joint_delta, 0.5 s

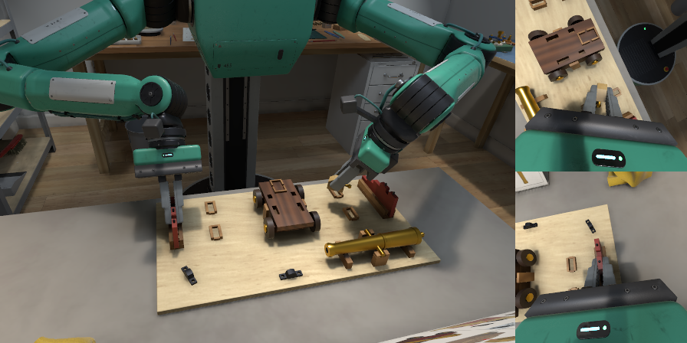R joints 54 59 -66 123 -142 78 66, 584 -280 49, 59 -4 -81, -6 -100 1, 7. L joints 78 27 -81 85 -74 84 -72, 583 40 71, -32 -35 -88, -78 62 3, 17. Torso joints 523. Base. Camera 1054 -293 462, -78 27 -57, 30 95 5

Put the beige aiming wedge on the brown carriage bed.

R500500500500500500500493 L504523489570463397744483 B500500500
